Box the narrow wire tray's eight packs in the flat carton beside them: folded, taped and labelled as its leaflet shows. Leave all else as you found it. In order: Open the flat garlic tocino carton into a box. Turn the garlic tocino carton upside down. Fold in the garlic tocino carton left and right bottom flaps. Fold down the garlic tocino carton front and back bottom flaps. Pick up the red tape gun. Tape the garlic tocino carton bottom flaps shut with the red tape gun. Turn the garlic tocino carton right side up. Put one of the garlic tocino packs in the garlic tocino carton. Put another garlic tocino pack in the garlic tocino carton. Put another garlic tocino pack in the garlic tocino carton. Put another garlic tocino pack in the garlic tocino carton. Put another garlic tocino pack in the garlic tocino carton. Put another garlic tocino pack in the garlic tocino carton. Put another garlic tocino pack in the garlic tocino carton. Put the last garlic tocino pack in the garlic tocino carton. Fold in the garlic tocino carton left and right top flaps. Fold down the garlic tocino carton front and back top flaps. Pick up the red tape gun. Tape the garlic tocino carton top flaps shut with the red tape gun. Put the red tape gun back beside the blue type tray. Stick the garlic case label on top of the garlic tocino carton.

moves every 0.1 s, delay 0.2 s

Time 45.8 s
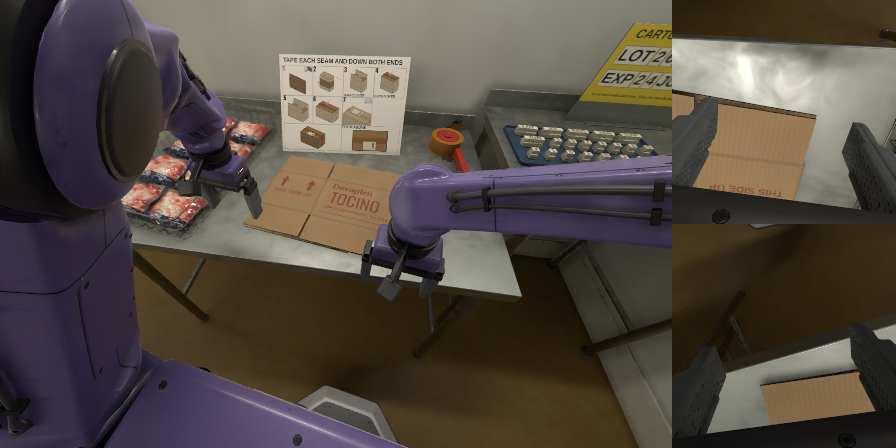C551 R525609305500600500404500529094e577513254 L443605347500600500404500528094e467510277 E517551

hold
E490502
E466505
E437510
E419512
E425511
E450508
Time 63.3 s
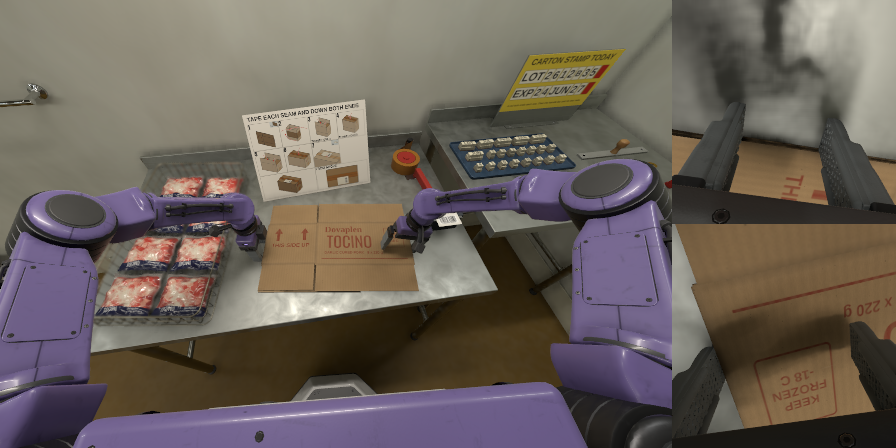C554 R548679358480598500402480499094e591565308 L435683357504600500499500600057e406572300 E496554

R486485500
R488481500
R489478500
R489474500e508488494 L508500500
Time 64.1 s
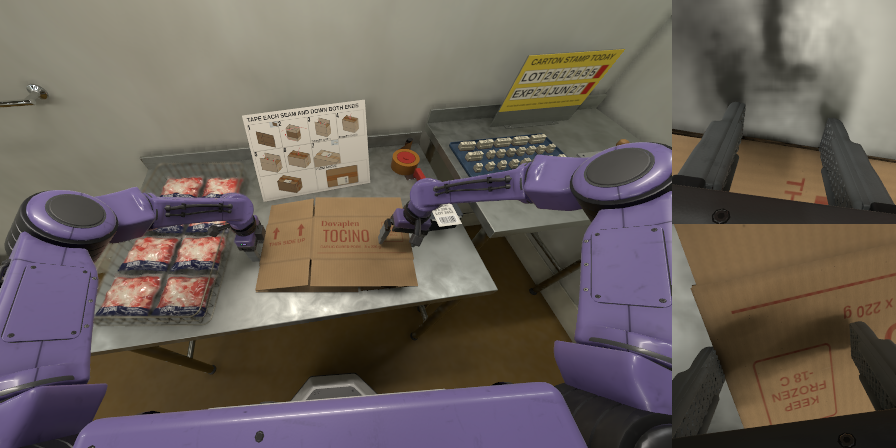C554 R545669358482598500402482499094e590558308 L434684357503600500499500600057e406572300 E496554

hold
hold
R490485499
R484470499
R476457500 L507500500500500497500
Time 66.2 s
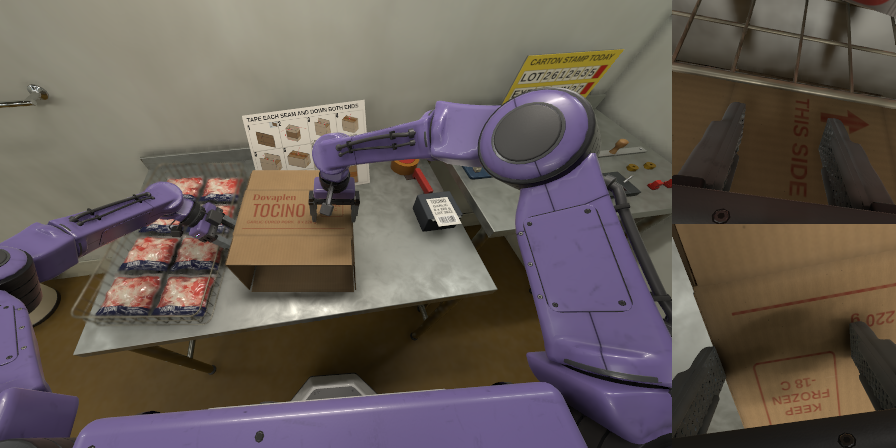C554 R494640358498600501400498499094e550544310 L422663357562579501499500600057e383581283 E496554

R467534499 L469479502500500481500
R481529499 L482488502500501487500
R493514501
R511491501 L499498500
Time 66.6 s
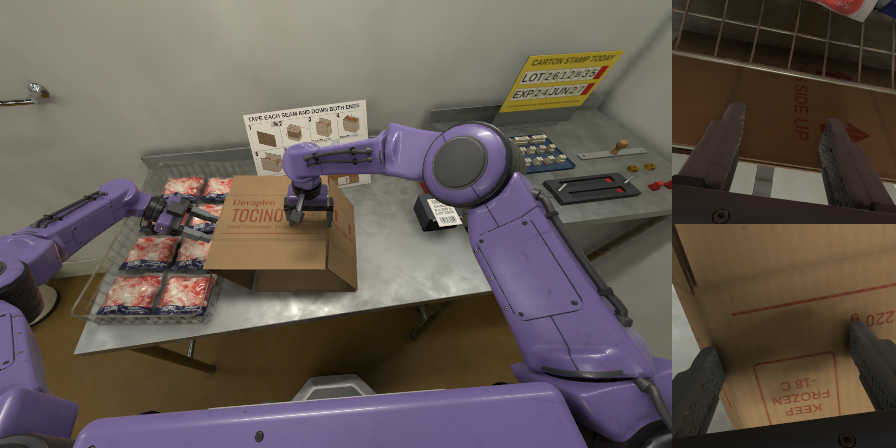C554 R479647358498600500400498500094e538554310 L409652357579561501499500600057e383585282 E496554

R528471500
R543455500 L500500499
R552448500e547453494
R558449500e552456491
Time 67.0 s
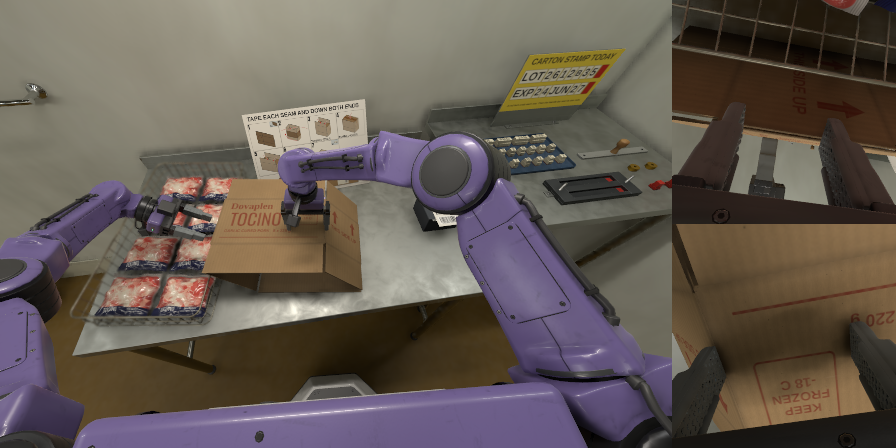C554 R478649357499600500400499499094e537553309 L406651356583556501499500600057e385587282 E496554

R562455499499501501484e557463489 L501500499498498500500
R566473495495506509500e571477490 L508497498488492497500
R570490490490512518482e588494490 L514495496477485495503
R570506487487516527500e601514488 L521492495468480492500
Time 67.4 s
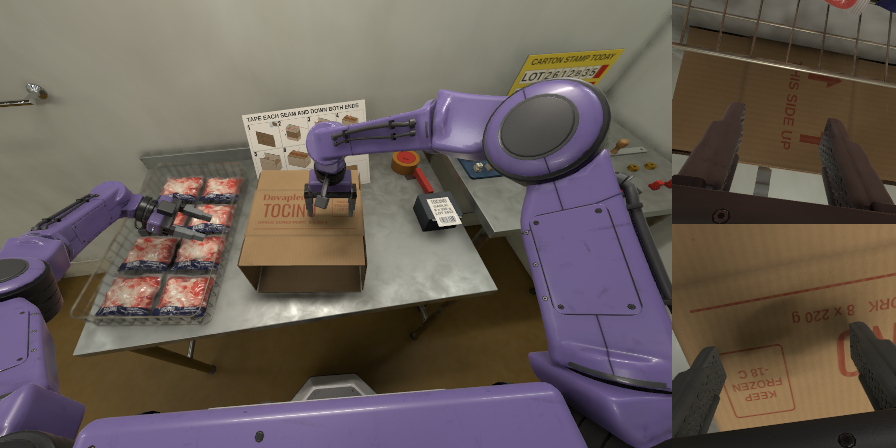C554 R497632357499600501400499499080e553539307 L406651356583556501499500600057e385587283 E496554

R567513487486519533486 L524492495464477491504
R556519489488520535500 L525492495463477489500
R545521491490520536488 L523493495463478489500
R534523493492520537500 L522494495463479488500
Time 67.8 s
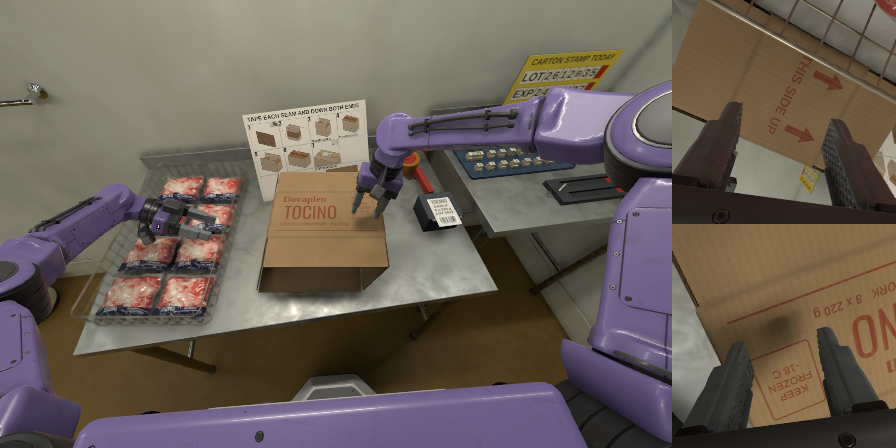C554 R519630354474596491404475516048e584540303 L411649355587550501481530593061e383586281 E496554

R530523496493520537489 L521494495463479488504
R530524499495520537500 L522495496463480487500
R532524501496521537500 L522495497463480487500
R534525502497522537500 L522496497462481487500
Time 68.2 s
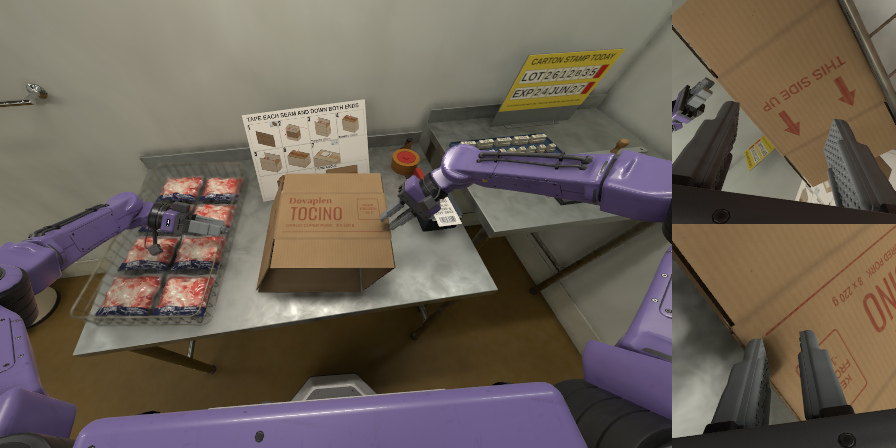C554 R532637352435575492429442539025e609557294 L419647354592539505468568565065e380585279 E496554

R533525503498522536500 L520497497462482487503
R522523503500521533500 L520499497462482487500
R508519503501518528497 L519502498462483487500e496503493
R500513502501513518497 L518505498461483487500
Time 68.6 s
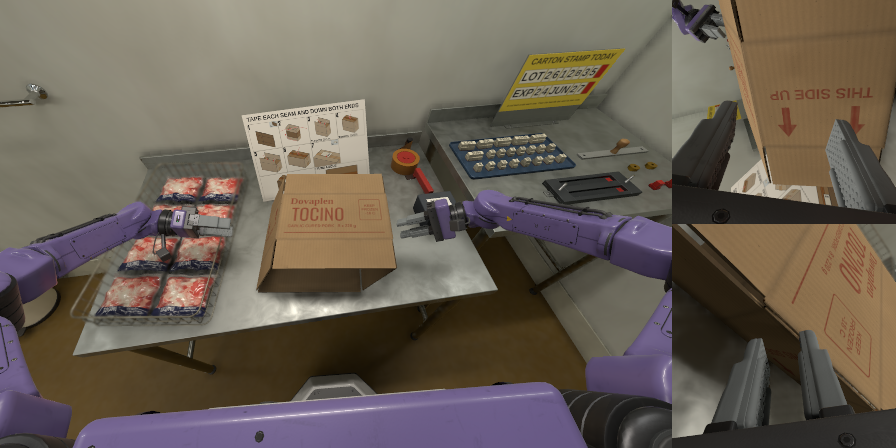C554 R541644352412546505463424554025e620575284 L425645353595530511468591528068e378584276 E496554

L518507498461484487500
R498502501500503503500 L518510498461484487500
R499500500 L518511498463485488500
L513509499473489491500
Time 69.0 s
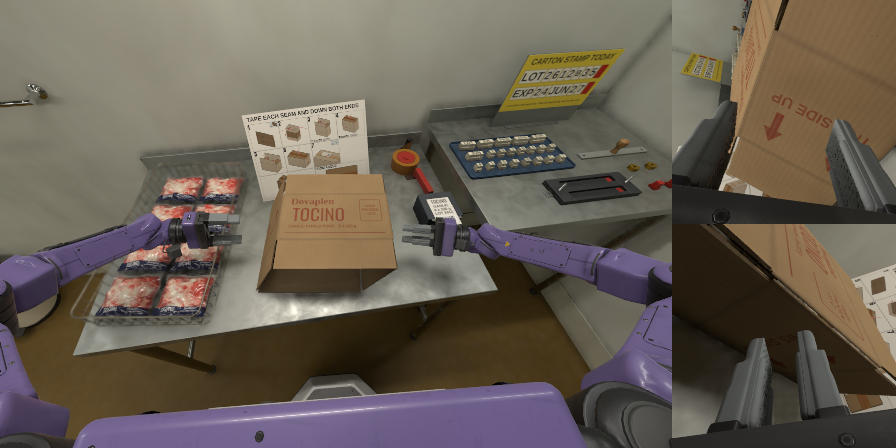C554 R545651353405518524498418557022e620585281 L433646352596521519484596475068e377585274 E496554

L508505499
hold
hold
hold
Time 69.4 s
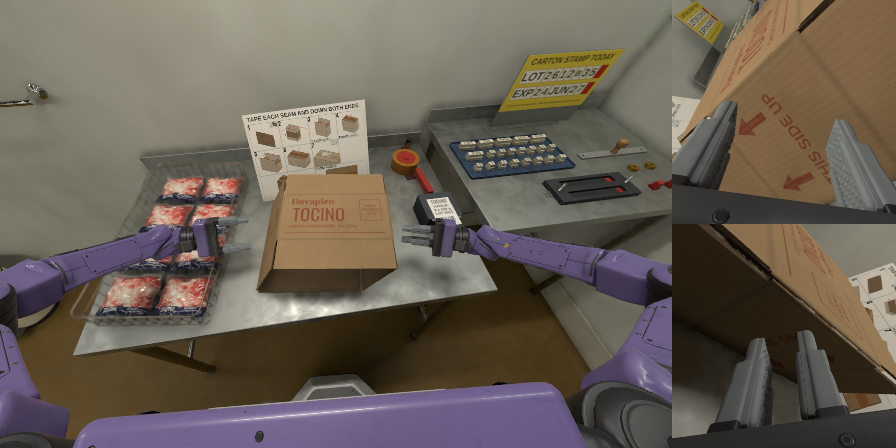C554 R545651353405518525500418557022e620585281 L437649352595518526500582443068e377585274 E496554

R495501500500500500492 L515500501
R488503500 L530500502
R478503500 L539499501
R472502500500500500513 L535499501
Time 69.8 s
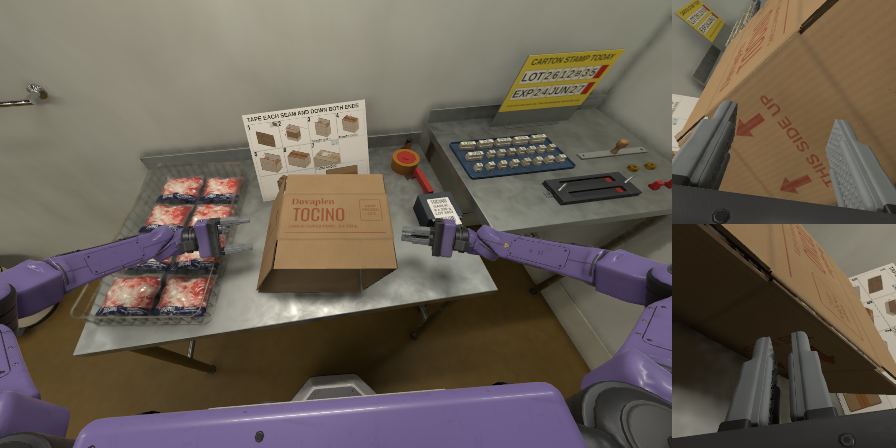C554 R544651353405518525500418557014e620585281 L440650352595517526501582443068e377585274 E496554

R473497500 L526495500
R479493500500500500515 L518491500
R485491499 L513487499
R487488499498499500500 L513484499498500500500
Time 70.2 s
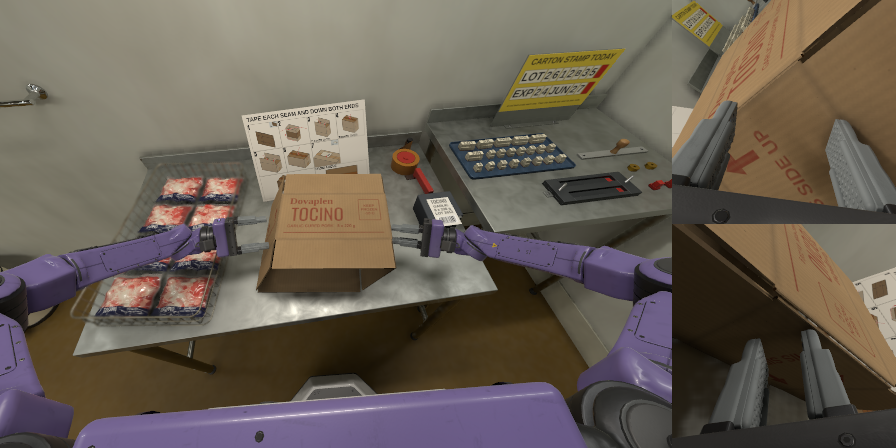C554 R536651353405518525500418558040e618586284 L450649352595518526501582443068e379585277 E496554

R491474501489496500500 L514468499489500498500
R495456503479493501500 L513450499479499496500
R498443505471491502500e501469504 L512441497470498495500
R497443504467491502500 L511443496467497494500
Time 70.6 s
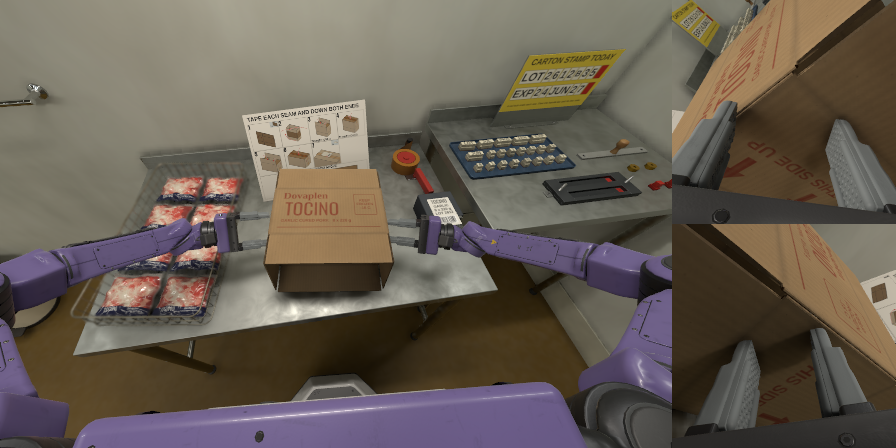C554 R534648353405518524500420560040e619584284 L452644352595519525500580440068e378582276 E496554

R497450504465492502500 L512451495466497493500
R497456505465492502500 L512459496466496492500
R498464506465493502500 L512466497466496491500
R498470506465493502500 L512473497466495490500e501490500
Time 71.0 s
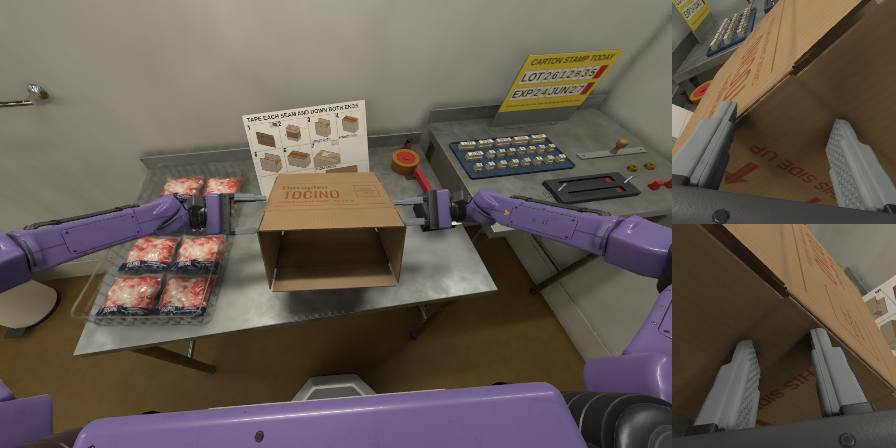C554 R535629355403522506493449586040e619575286 L454625351595523519505551414068e376570274 E496554

R498478506465494502500 L512480496466494490500
R498484506465494501500 L512487495466494489500
R497492506465495500500 L512495496466493489500
R497499506465496500500 L512503496466493489500
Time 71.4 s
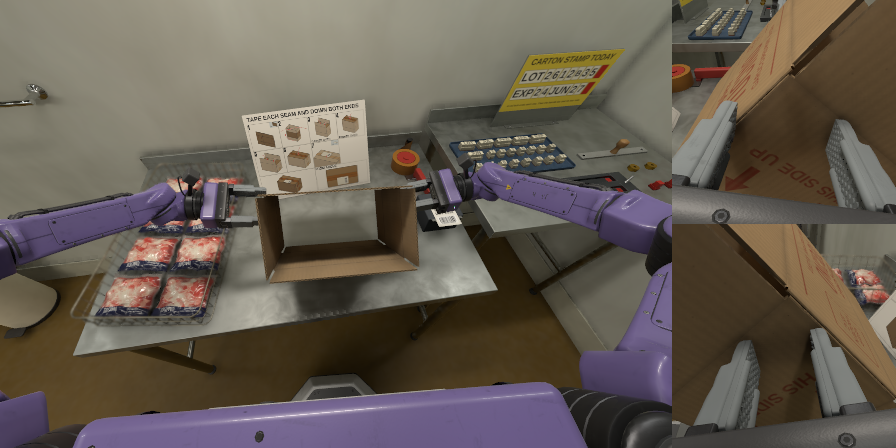C554 R537619357403520489486486598040e614570291 L457617349597520515512514402068e376565273 E496554

R497508506465496499500 L512512496467492489500
R497514507465497499500 L512519496467492489500
R497524507465497497500 L512529495467491489500
R496531506467498497500 L511535496468491489500
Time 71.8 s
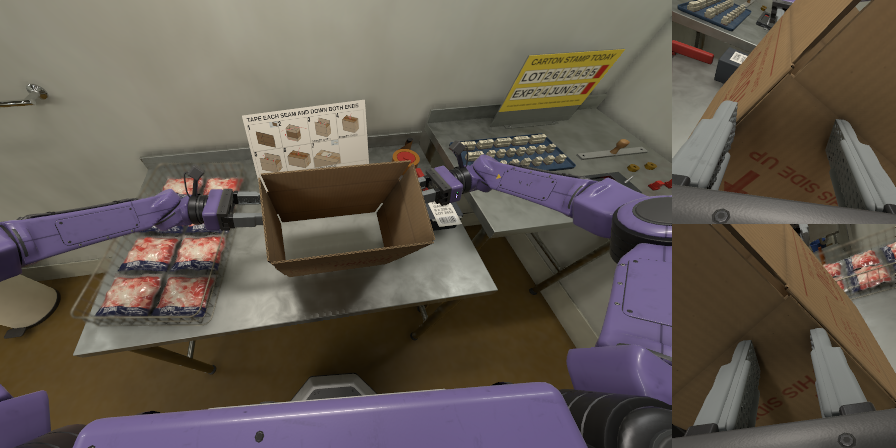C554 R538619359404514477481525595040e607572298 L459618348598513515517475405068e377565275 E496554

R496530504476499497500 L510533497477493492500
R496523502 L507524499
R501512502 L500513498
R509505503499500499500 L491505496
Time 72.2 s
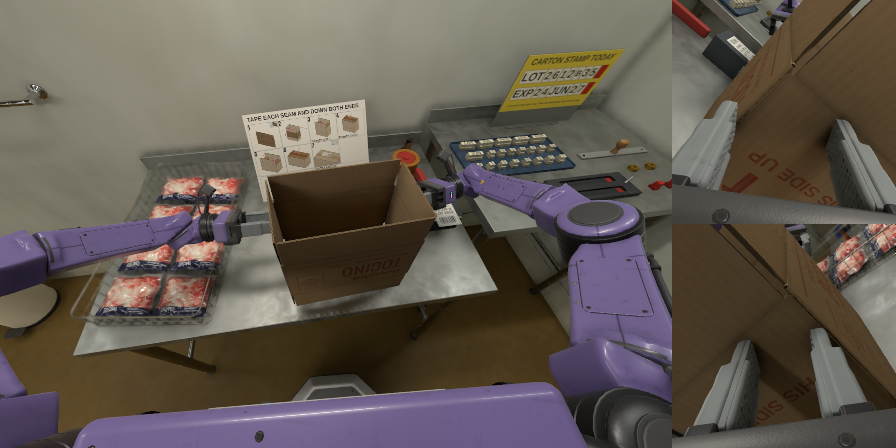C554 R539628361405507471479556580040e597581305 L461628346598507519519444419068e378570277 E496554

R521501505 L479500494
R532496507501499499503 L469495492500500501500
R532483500507496498500 L471481486506504503500
R527472491516492497506 L479470480513509506500
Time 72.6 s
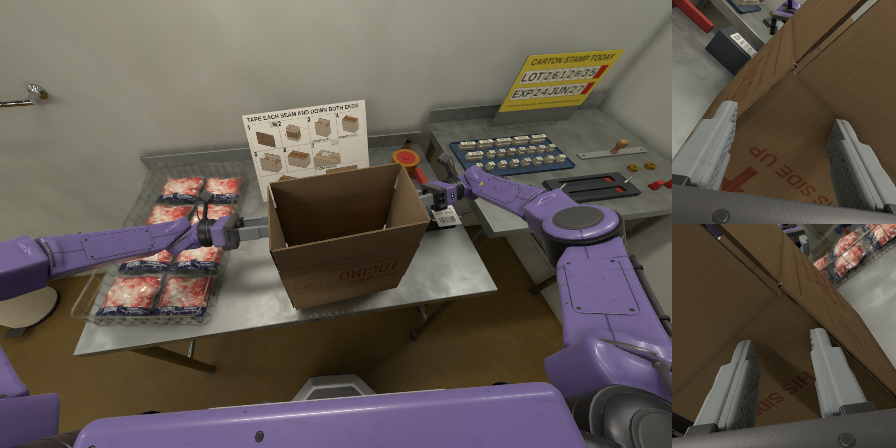C554 R541630363405507470479557579040e594585306 L458630345598507520520443420068e378572277 E496554

R518473484525486495500 L491470476522516510500
R513484480532481494504 L498480476528521513503
R509495482535477494500 L501491479532524513500
R508500485536475494503 L501497482533525513500
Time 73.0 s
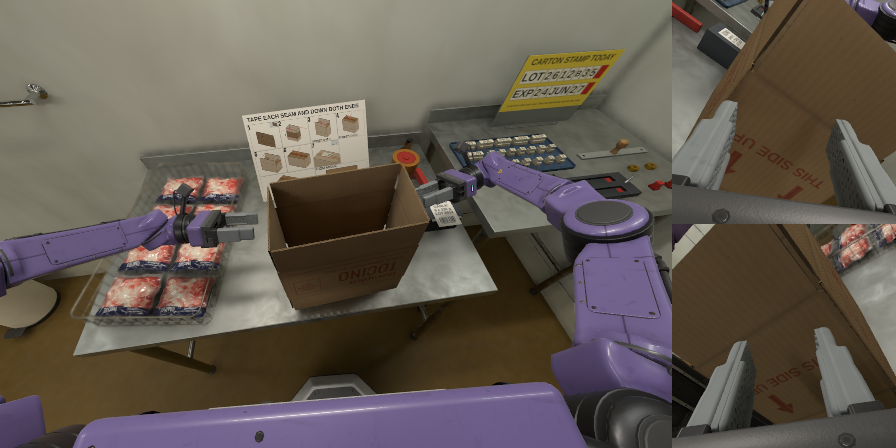C554 R551623360408517463473543586050e598580305 L451622339599512511515457411068e373567270 E496554

R508500486535473495500e504479498 L500499483533526512500
R509499486534471496504e504480496 L499498482533527512500
R510498486533469498500e504485496 L498497481532528511500
R511498488532468499504e503484497 L498497483531529510500
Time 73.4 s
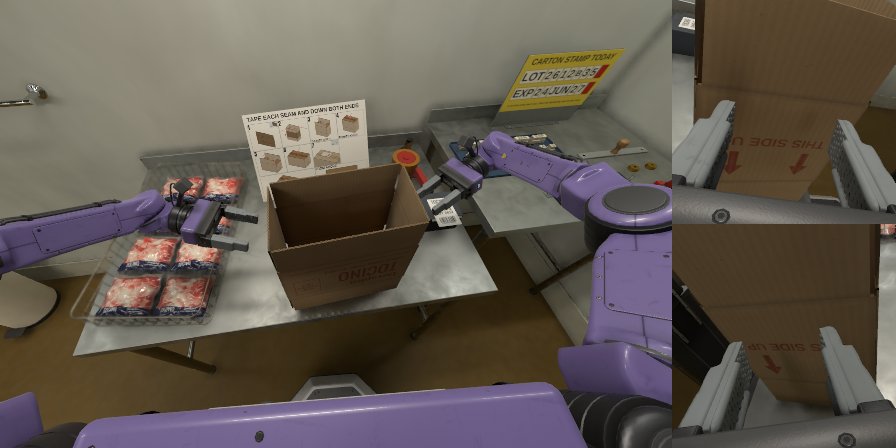C554 R554622355423540451450510586057e600572303 L451621332596526490491494401071e374563270 E496554

R511498491530467500500e503486496 L497498485530530509503
R511497493529466501503 L497499487530530508500
R510497494527465502500 L496499487530531508500
R510496494526464503503 L496498488529531507500
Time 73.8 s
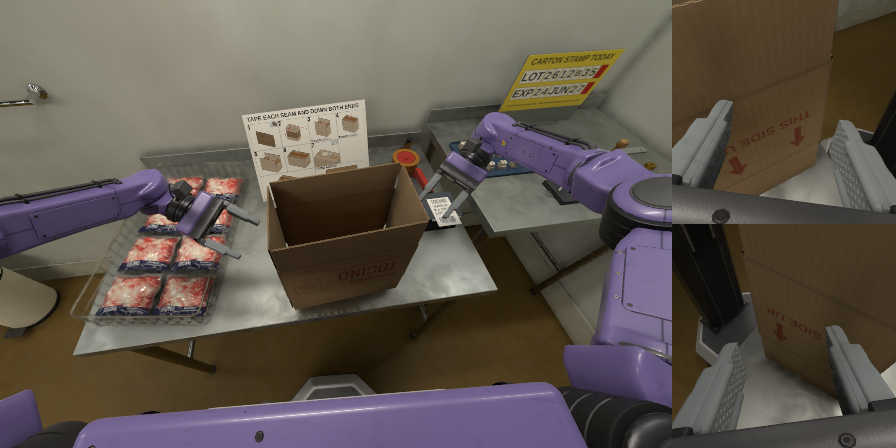C554 R557622351443560444423483561064e601566302 L450620327586544473459525412074e376558272 E496554

R509495495525464503500 L496497489529532507500e505490503
R508495497524463504504 L497497491528533506500e504491502
R506494498523462504500 L498497493527533506500
R505494499521461505503 L498497495526534506503
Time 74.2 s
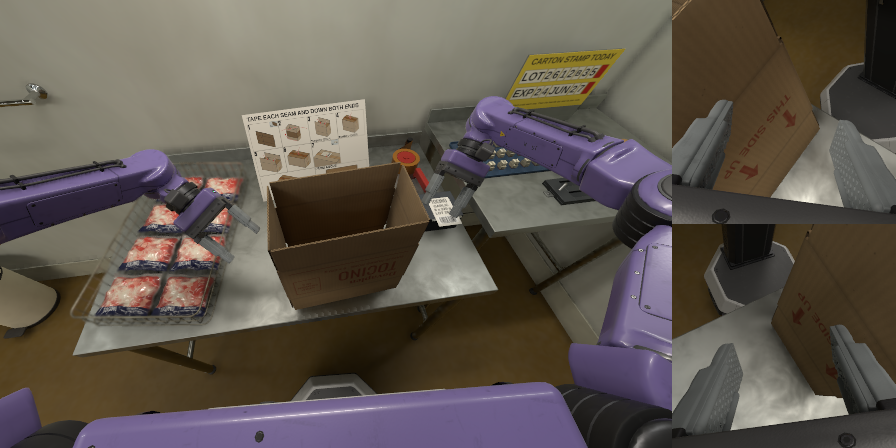C554 R560620349463575446407468518071e603562301 L449619323569562463430545445074e378554273 E496554

R503494500520461505500e508501493 L499497496526534505500
R502494500519461505503 L500496497526535505500
R500493501519461506500 L502495498525535505500
R498492501518460506500 L503494500524536505500
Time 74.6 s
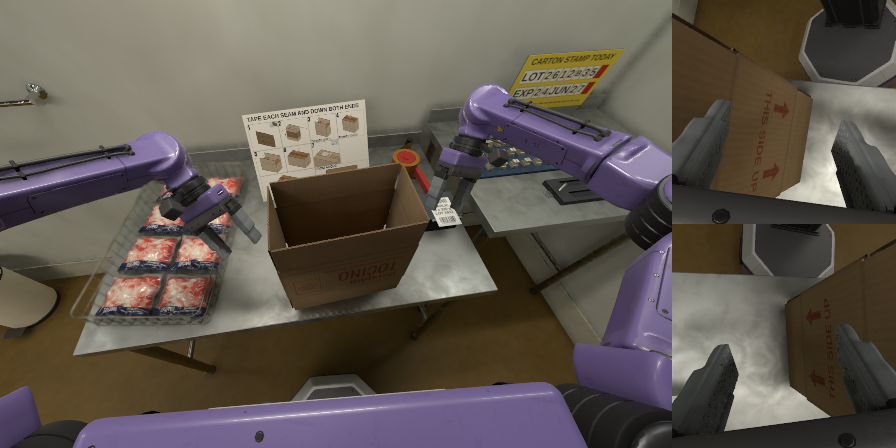C554 R562619349481587453412464468077e605561298 L448618321550578461414551491077e380551274 E496554

R495492501518459506500 L503493502523536505500e507492505
R492492501517459505500 L505493503522537506500e507493505
R490492502517459505500 L506492505522537506500
R489491502516459505500e507509495 L507492506521537506500
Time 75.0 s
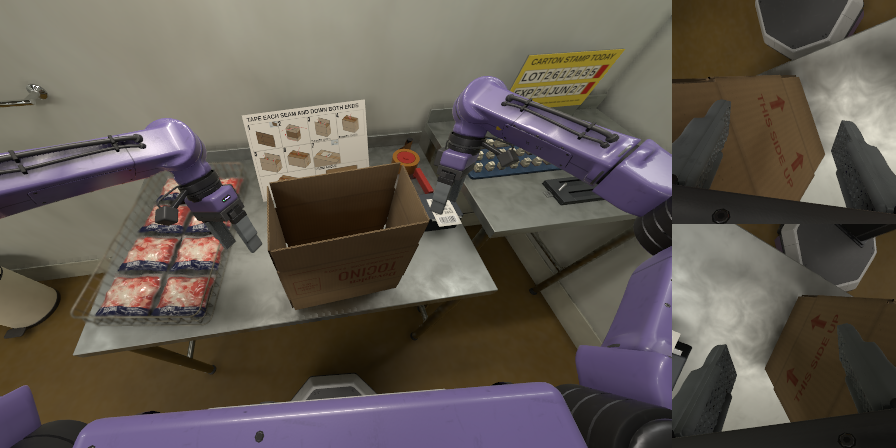C554 R561616350494594467440470426077e608562296 L449617321530590468418541540077e382548275 E496554

R488491502516459505500e507510495 L508490507521537506500
R487491502515459504500e507511495 L509490507520537507500
R485491502515459504500 L510489508520537508500
R485490502514461503500 L510489508518536508500
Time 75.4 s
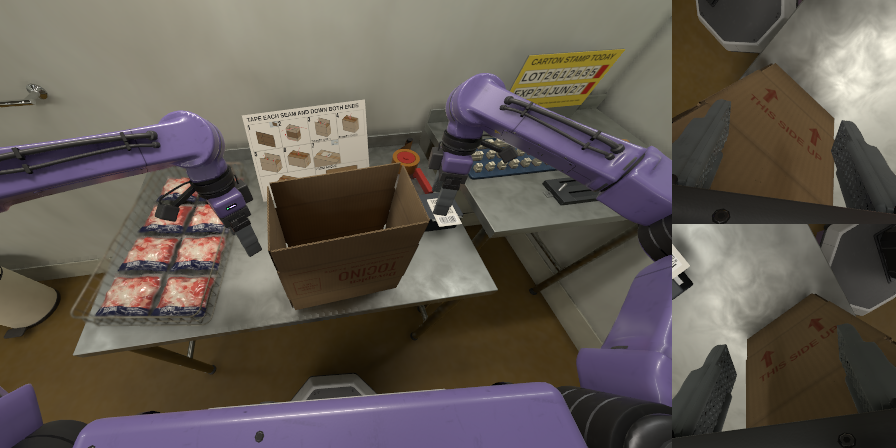C554 R558614350500598482477482404077e610564294 L451614323514597480438524574077e384545276 E496554

R489493502511472502500 L508492506513526506500
R494496501
L502498501
R499500500500499500500
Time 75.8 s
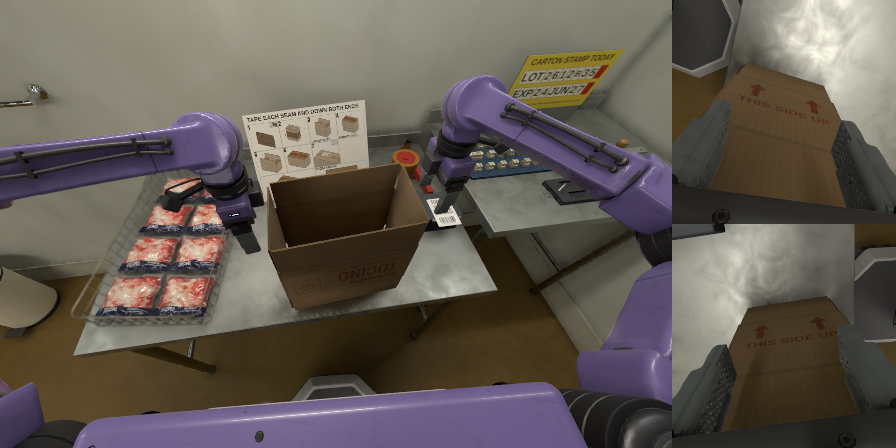C554 R553611351500600499523499403077e612567293 L454611326500600499473501596077e387543278 E496554

hold
hold
R488500493500502500500 L507500503500502500500
R477500487500503500500 L515500506500503500500e510501511
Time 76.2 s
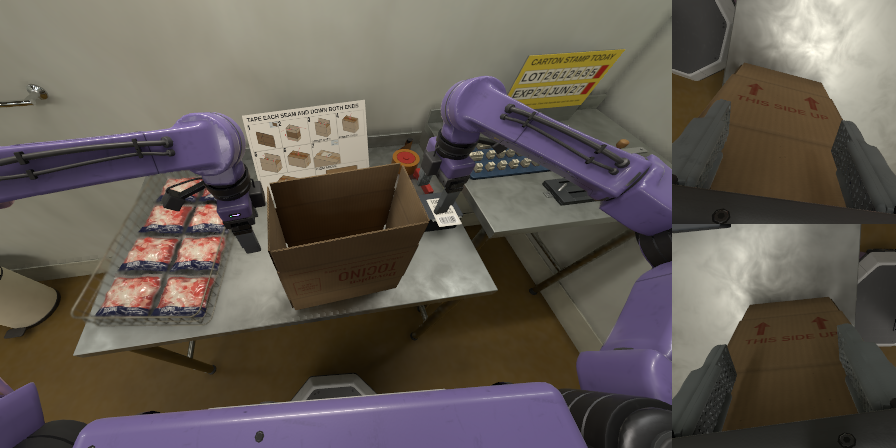C554 R553611351500600500525500403077e612567293 L455611326500600500475500597077e387542278 E496554

R472500485 L520500507
R475500490 L520501506
R479500494 L519501505
R481501495 L518502503
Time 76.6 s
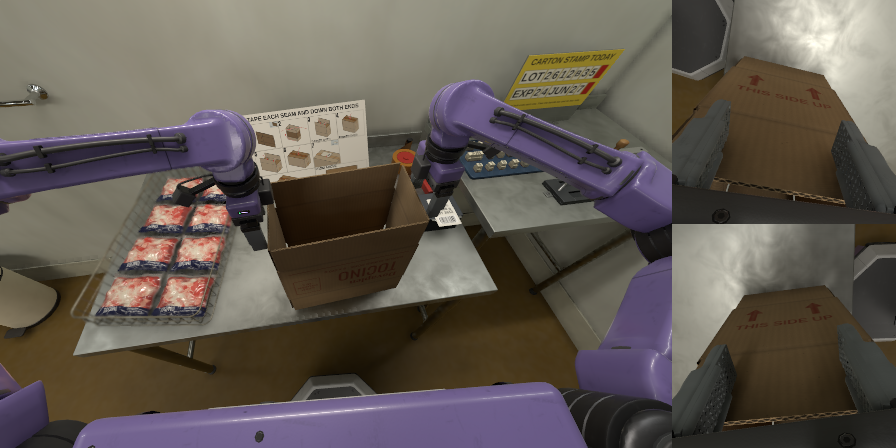C554 R547611348500600500523500403077e611566294 L458610327500600500478500597077e390542281 E496554

R480504495 L520504504
R477508494e489503510 L523508504
R475515494e490508510 L525514505
R474521494 L526521506
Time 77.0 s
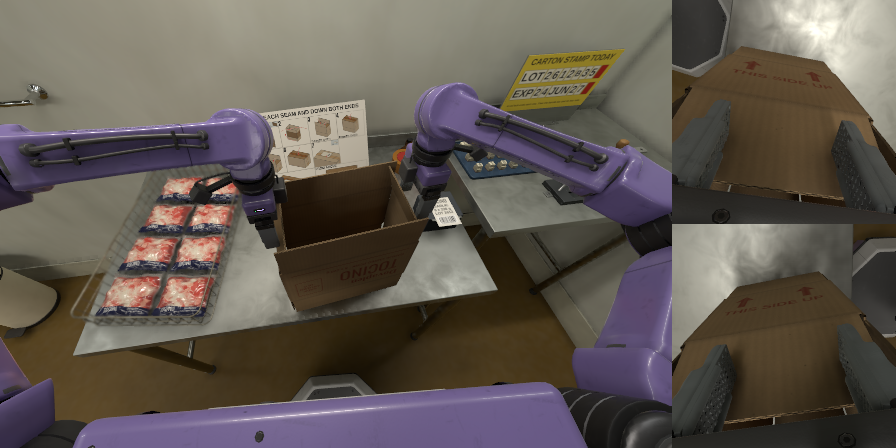C554 R541611346501600500522500402077e608565297 L464611329499600500478500597077e395541285 E496554

R473528495499500501500 L527527506e520512520
R473533495 L527533506
R476536495 L524536505
R483539496 L517538504
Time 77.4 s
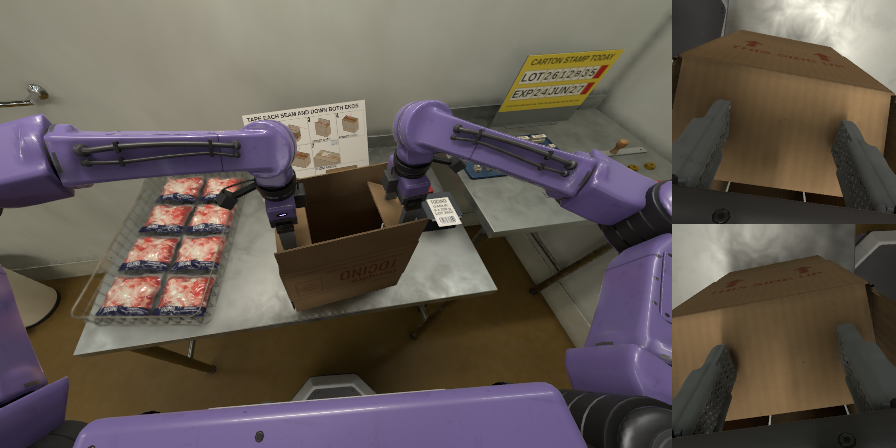C554 R532617344501600500522500402077e604567300 L473617331499600500478500598077e402542290 E496554

R497537499e500520501 L504537501e509511509
R509535501 L491534499e492518503
R517529503 L482529497
R520522505 L478522496
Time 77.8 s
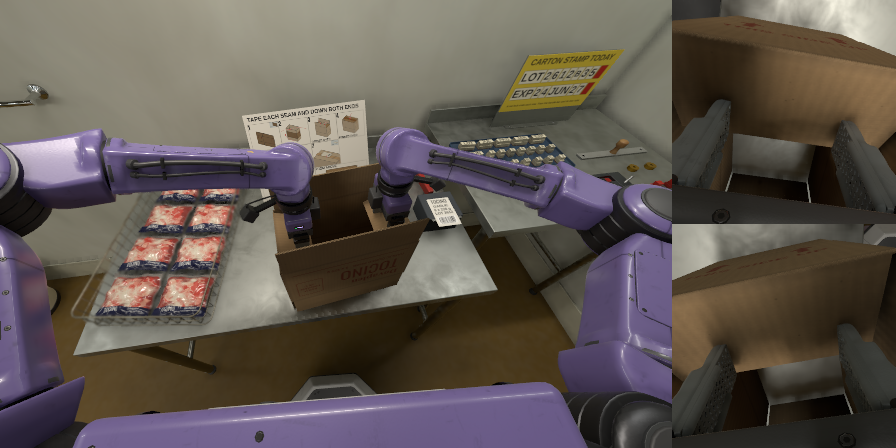C554 R527629343500600501522500402077e601571303 L478629332499600499478501598077e408547296 E496554

R519514505 L480514496
R515508504 L484508497
R511504502
R506498501500500500477 L495498499500500500477
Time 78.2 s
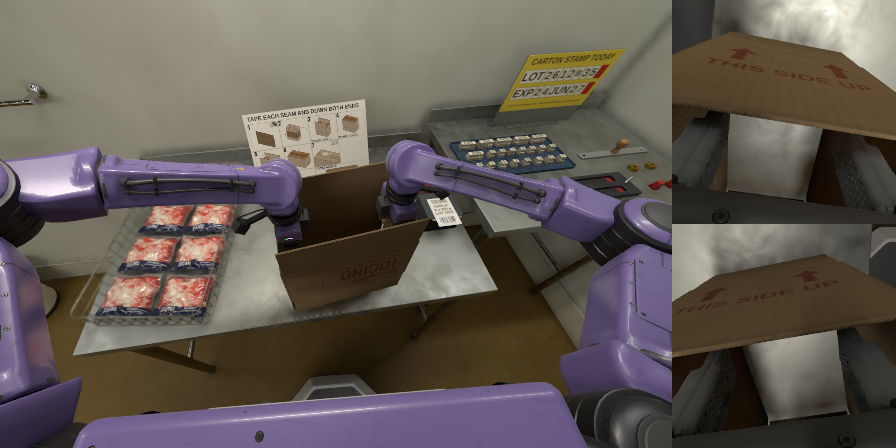C554 R533635344500600500522500403077e604576300 L472635330500600500478500597077e403551294 E496554

R501477500 L500477500
R496453500500500500460e498479502 L504453502500501500462e500479491
R492434498500500500477e496471502 L508433504501501499500e502472489
R489428493500500502482e496469501 L511427506501500497487e502473488
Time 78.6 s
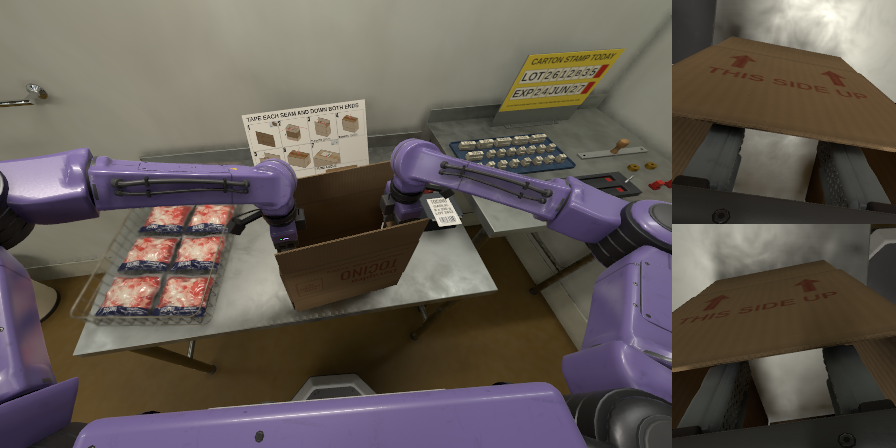C554 R534632344499600500522500403040e605575299 L471633330500600500478500597040e401551293 E496554

R484433485498500508500e500473497 L516433515502500492500e501481491
R479441479497500514491e506481493 L520442525503500486491e500491495
R476450474495500518500e510489490 L523451533504500482500e499501500
R475456470495500520493e513494488 L524457537504500480492
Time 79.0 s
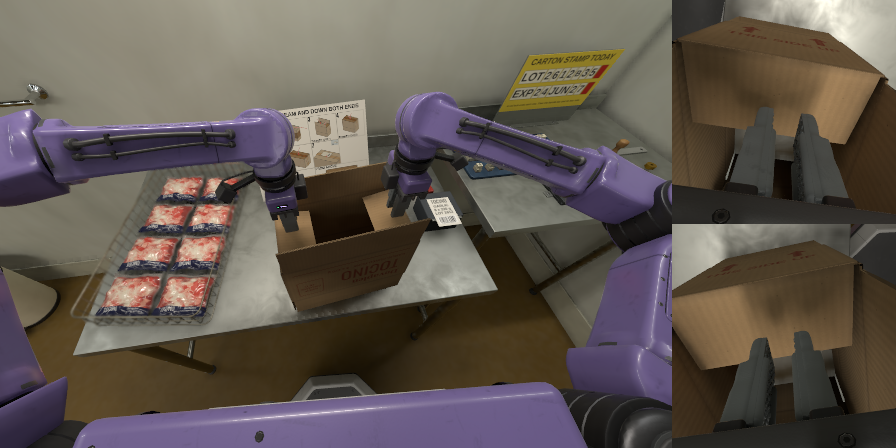C554 R530610342495600499522500402007e605566300 L475610334505600502478500598008e401542290 E496554

R474465462495500519500e513498488 L525465544504500481500
R473474451496500517500e514501487 L525474552503500484500
R474489440497500511500 L525489562502500489500
R478502437 L523502564
